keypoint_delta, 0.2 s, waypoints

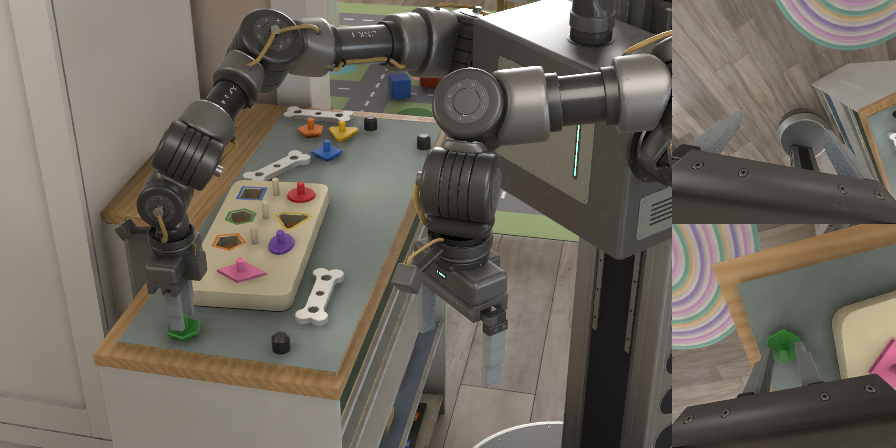R -272 980 1407, 0 100 0, 25 0 97, 31. L 109 765 1021, 0 100 0, -53 0 85, 110. Base. Camera 1024, -2 51 86, 100 4 0

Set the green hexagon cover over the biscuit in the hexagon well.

R500507500500500500500501500 L500500499
